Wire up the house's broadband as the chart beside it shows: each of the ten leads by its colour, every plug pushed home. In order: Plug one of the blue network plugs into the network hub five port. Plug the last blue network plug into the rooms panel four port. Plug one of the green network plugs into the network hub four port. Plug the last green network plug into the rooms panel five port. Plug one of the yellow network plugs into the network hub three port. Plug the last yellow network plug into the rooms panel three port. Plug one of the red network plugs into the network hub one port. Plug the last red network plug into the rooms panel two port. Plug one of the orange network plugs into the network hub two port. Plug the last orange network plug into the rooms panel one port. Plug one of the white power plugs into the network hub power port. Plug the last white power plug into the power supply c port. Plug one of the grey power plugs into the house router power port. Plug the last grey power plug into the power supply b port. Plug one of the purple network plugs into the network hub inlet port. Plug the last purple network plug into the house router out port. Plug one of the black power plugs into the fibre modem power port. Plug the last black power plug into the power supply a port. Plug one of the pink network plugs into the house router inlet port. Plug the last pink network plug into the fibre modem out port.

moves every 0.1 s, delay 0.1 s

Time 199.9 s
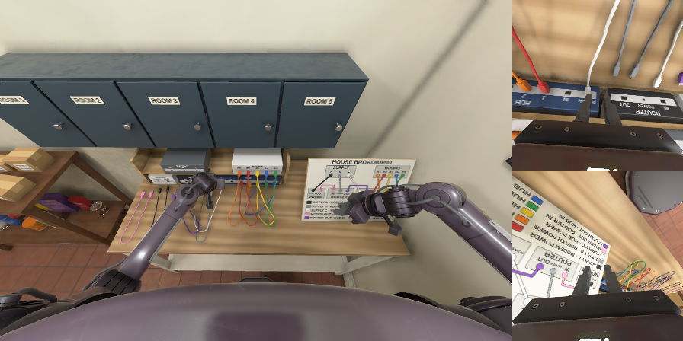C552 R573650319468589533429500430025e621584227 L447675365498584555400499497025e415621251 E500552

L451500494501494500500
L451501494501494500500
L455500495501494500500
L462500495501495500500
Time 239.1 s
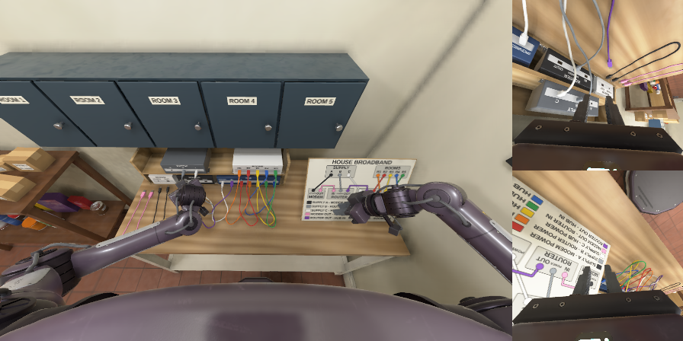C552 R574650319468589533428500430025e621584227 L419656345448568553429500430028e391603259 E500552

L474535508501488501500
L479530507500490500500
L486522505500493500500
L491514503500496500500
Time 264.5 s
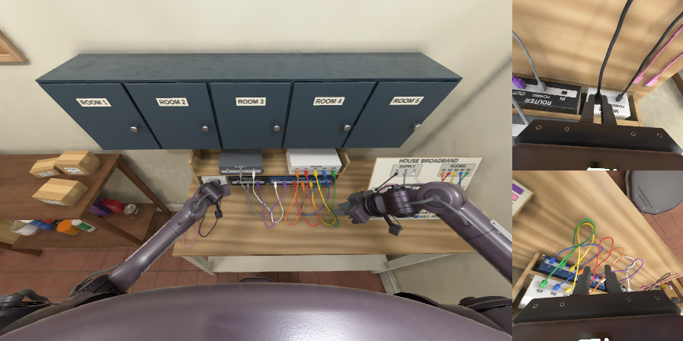C552 R573650319468589533428500430025e621584227 L456672355494581558401500489011e409619248 E500552

L518473509502506500500
L512481515501505500500
L506489516
L503496513
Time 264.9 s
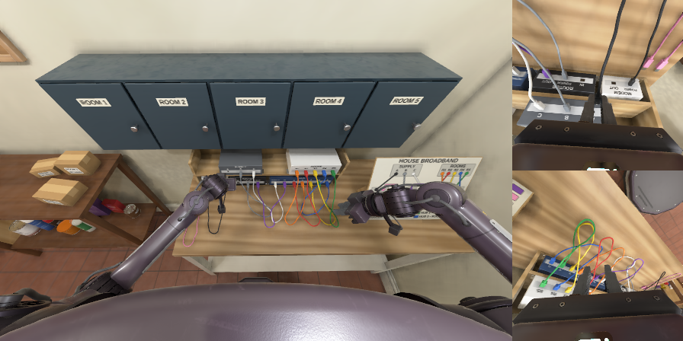C552 R573650319468589533428500430025e621584227 L464660358499580560400500498011e412620251 E500552

L501498509
L499499505
L499500502
hold
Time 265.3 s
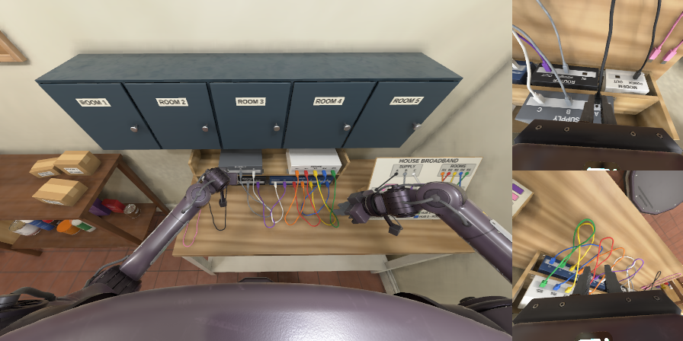C552 R573650319468589533428500430025e621584227 L465659362499580560400500499011e415620254 E500552

hold
L499499499
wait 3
L498499499
hold
hold
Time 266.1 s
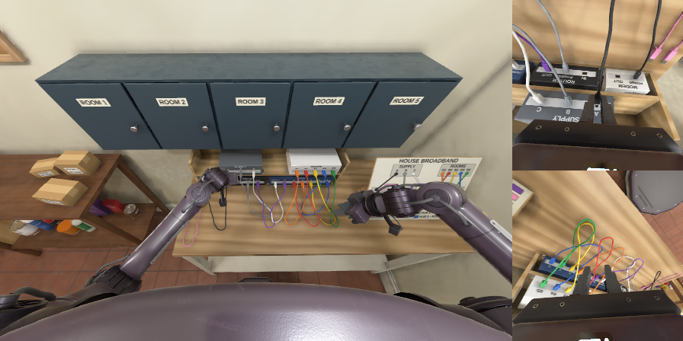C552 R573650319468589533428500430025e621584227 L465659363499580560400500499011e415620254 E500552

hold
L500500502500501500500e500498505
L500500506501501500500
L499499508
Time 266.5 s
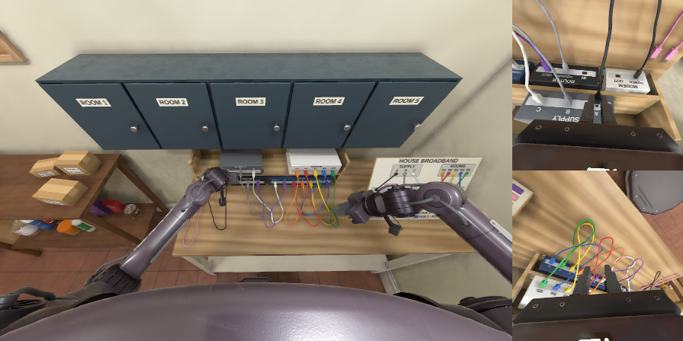C552 R573650319468589533428500430025e621584227 L465659364500580561400500499011e415620254 E500552

L499499507
L499499506
L499499505
L499499506
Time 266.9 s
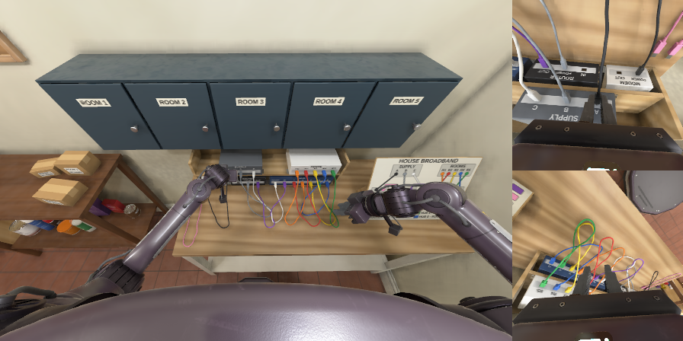C552 R573650319468589533428500430025e621584227 L465660367500579561400500500011e416620257 E500552

L499499509
L499499510
L499499510
hold
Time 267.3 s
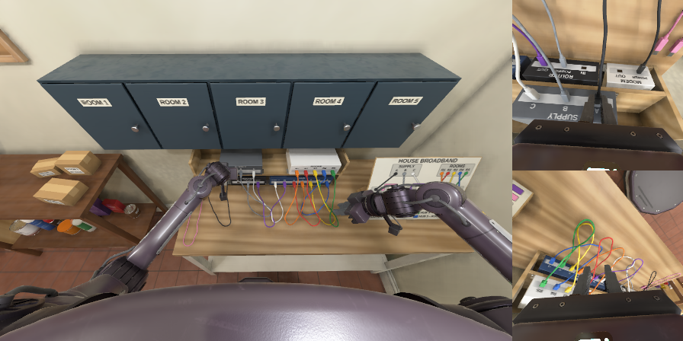C552 R573650320468589533428500430025e621584228 L465660369499580560400500500011e418620259 E500552

hold
L499499505
L499499504
hold
hold
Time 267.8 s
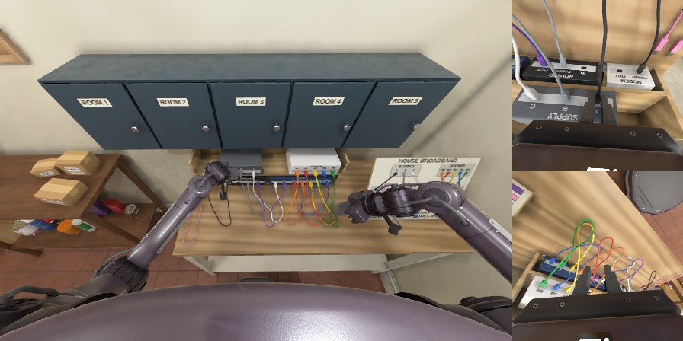C552 R574650320468589533428500430025e621584229 L465660369499580560400500499011e418620260 E500552

hold
L499499501501500500500
L499500498500500500514
L499500498500501500511
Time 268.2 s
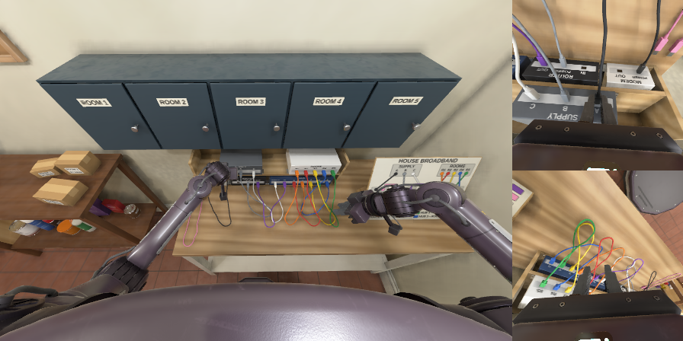C552 R573650320468589533428500430025e621584228 L465660369499580560400500499011e418620259 E500552

hold
hold
hold
hold
